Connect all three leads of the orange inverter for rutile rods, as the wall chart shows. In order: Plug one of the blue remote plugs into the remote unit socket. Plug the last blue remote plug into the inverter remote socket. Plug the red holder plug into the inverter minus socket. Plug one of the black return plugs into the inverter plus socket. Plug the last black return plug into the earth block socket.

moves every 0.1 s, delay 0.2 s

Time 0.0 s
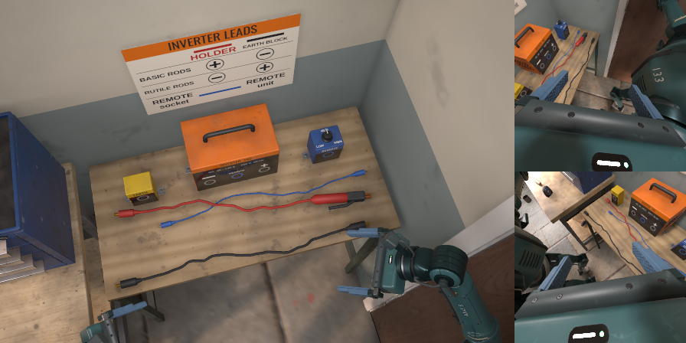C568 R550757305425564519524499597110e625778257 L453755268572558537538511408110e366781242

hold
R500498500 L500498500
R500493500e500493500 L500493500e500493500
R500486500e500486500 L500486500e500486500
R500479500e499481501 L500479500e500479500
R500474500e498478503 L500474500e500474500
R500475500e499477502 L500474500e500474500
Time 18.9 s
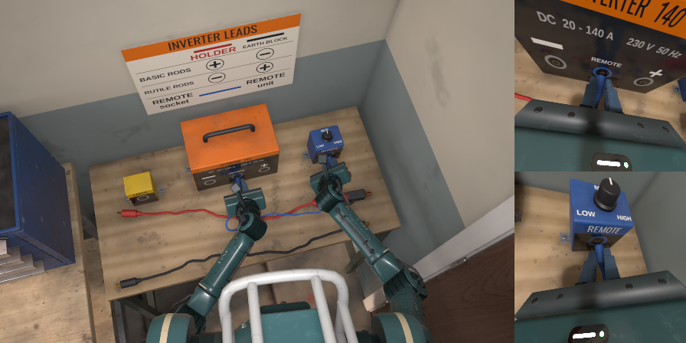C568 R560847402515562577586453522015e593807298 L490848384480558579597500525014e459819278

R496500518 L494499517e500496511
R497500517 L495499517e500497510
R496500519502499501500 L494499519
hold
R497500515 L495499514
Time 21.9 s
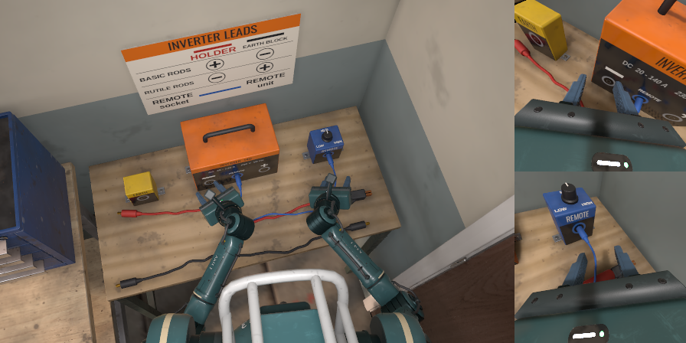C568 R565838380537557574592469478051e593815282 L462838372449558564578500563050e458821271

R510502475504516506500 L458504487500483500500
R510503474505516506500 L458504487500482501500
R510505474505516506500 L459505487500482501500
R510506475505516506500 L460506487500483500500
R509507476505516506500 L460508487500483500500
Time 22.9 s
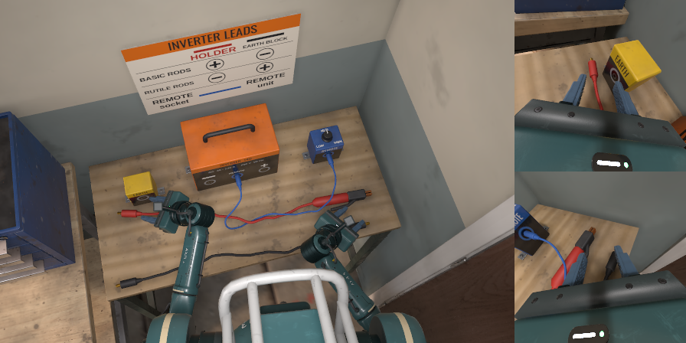C568 R575843355560557556570496429051e587821265 L422844360422557524529500596050e453821273

R502502494501503501500 L492502497500496500500
R501501498500501501500 L497501499
L499500500
R500500500
hold
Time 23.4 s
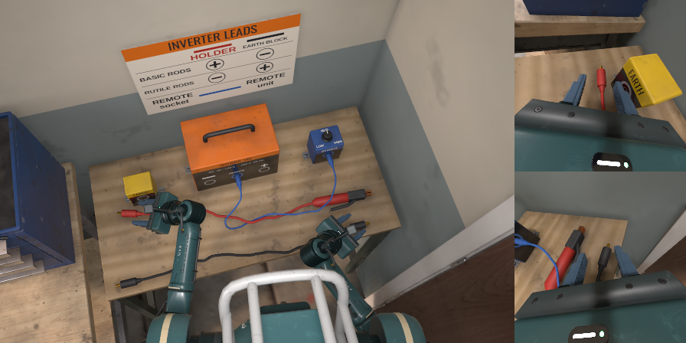C568 R576845351563557552563500422051e585822262 L416846358420557516520500598050e452820275

L500500500
hold
L500502501
L499506503
L498511505500500500481
L498517506
L498520506
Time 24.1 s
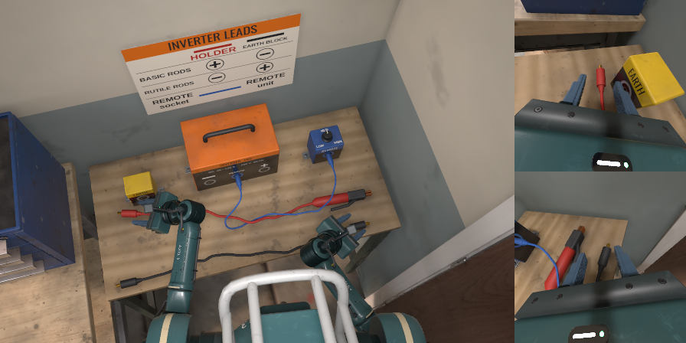C568 R576845351563557552563500423051e585822262 L415848359420557517520500598049e452820275

L499521504499500499500
L500519502
L500515500
L501511497
L502506494
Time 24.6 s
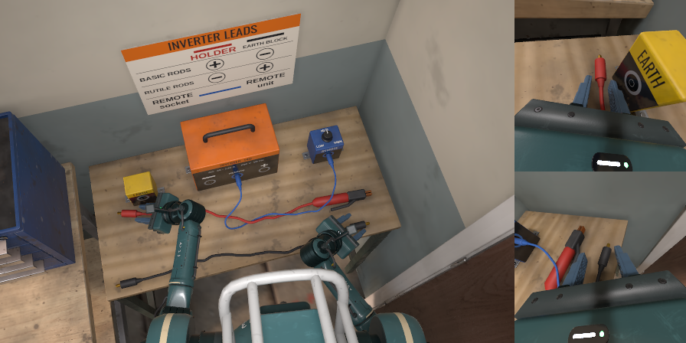C568 R576845351563557552563500423051e585822262 L415858361420558516520501598031e452819278

L503502489
L504500485
L504499482
L504495484
L502488489
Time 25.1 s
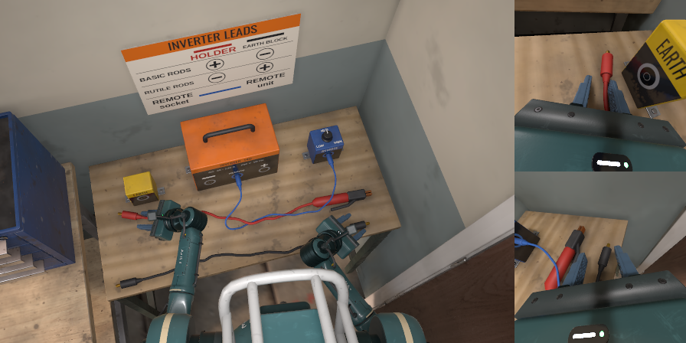C568 R576845351563557552563500423051e585822262 L416860355420558516520501598031e452821274

L499481494500499500500e503502494
L496477499500499500519
L493476502500499501500
L491479504501499501500
L492486504
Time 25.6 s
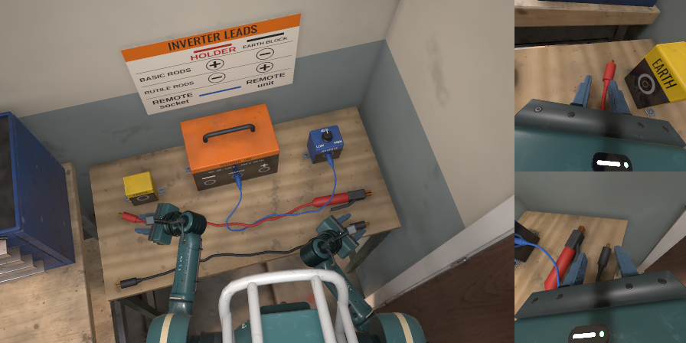C568 R576845351563557552563500423051e585822262 L416851352420558516519500598035e453822268

L495492502500499500500
L498496501
hold
hold
L500500500
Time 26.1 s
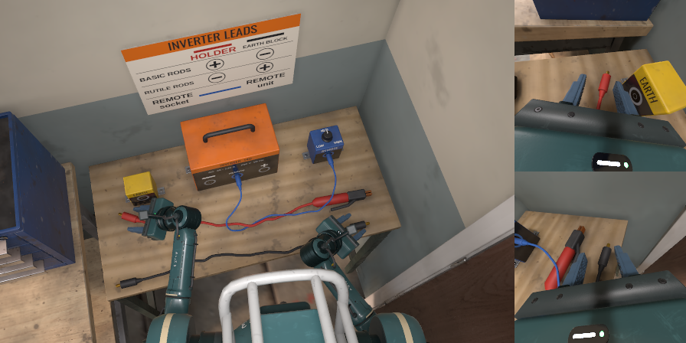C568 R576845351563557552563500423051e585822262 L413846353419557515518500598050e451821271

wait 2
R502504502 L497503502500501500500
R504508503500501500495 L494507505500503500481
R507513505 L489513508500505500500
R508517506 L486517510500507500500
R509521506500500499500 L486521511500507500500
R508522505 L489521510500506500500
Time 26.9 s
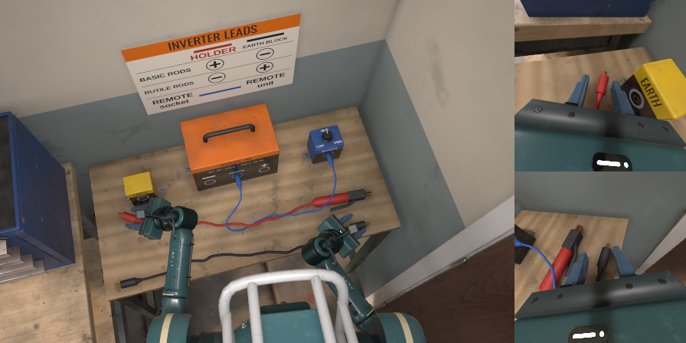C568 R578849352564557551562500422046e585822262 L409850355420557519523500597036e449821271

R505518503 L493518506500504500500
R502513501 L497514503
R501509500 L499510501
R500505500 L500505500
R500503500 L500502500
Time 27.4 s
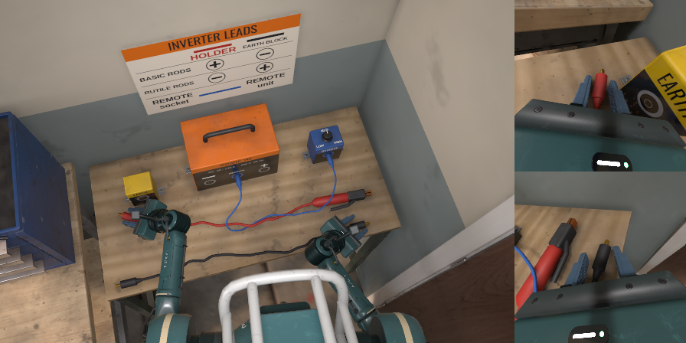C568 R581858354564557551562500422046e586822263 L405859359422557525530500595031e446821271

L500501500
hold
R500500500500500500460 L500500500500500500469
R500500500500500500460
R500500500500500500460
hold
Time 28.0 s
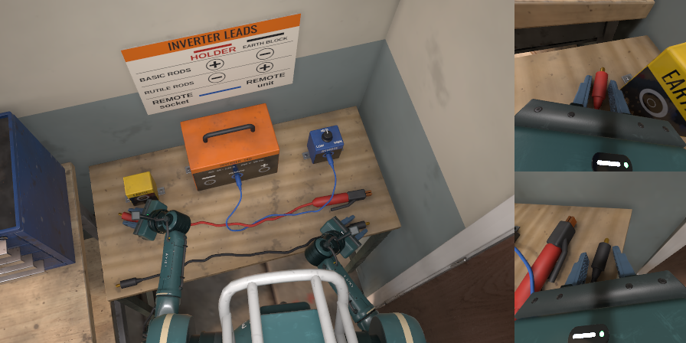C568 R581859354564557551562500422040e586822263 L405860359422557525530500595027e446820271

hold
hold
hold
hold
R500497501500502500500 L501495499500501500500
R500493503500504501500 L502489498
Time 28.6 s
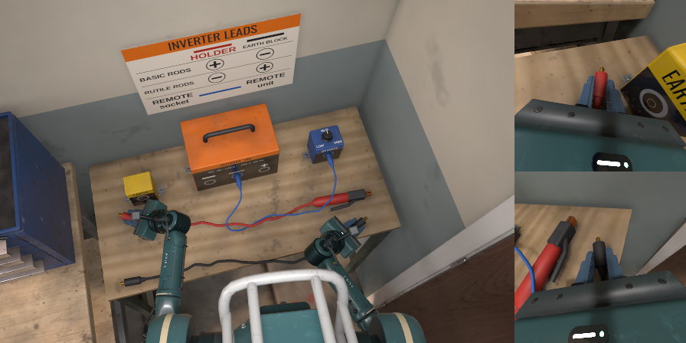C568 R581859354564557551562500422021e586822263 L405860359422557525530500595021e446820271

R500486507502507501500 L503479498500501500500
R500482509504510502500 L505470497500502500500
R500483510505514502500 L507462496500502500500
R500487511505516502500 L508458494500503500500
R500490511505518502500 L510455493500504500500
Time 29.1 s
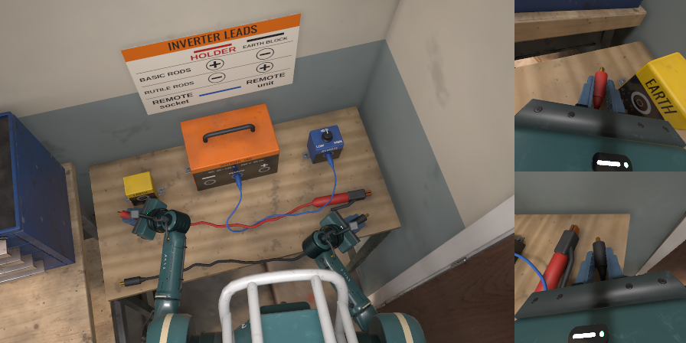C568 R581853357569557545552504415021e580822269 L407850358423557527533500594021e445821268

R499493511506518502500 L513454492500505501500
R499495510506517502500 L517453491500506501500e502500498
R499496508505514502500 L521455490500507500500
R500497506503510502500 L526461489500510500500
R500498504502506501500 L532468488500512500500
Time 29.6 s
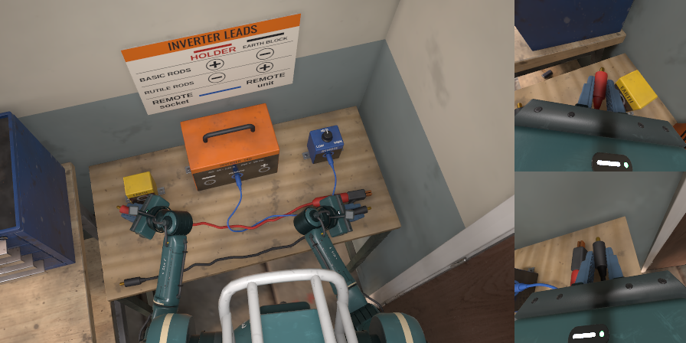C568 R581849363579556527523515404021e569819281 L414825354425557534541500591021e444821266

R500499502501503501500 L537477488500514501500
L541485489500516500500
L543492492500517500500
L543496496500518500500
L542501501500518500500
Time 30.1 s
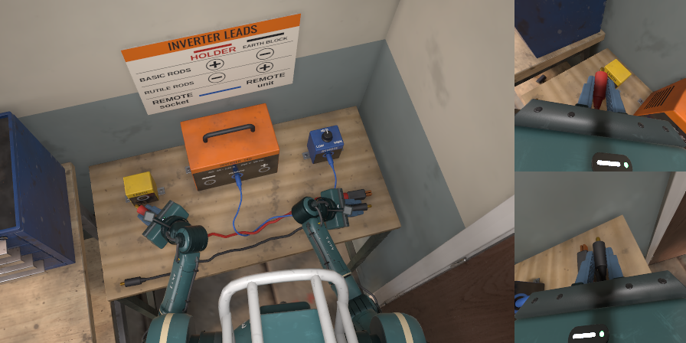C568 R580849364580556522514518403021e567817283 L433812347436557551563500578021e445822260

L541507504499518500500e503501490
L539516508500517500500e502501490
L537524513500517499500e498500491
L533532517500516499500
L529538521500515500500
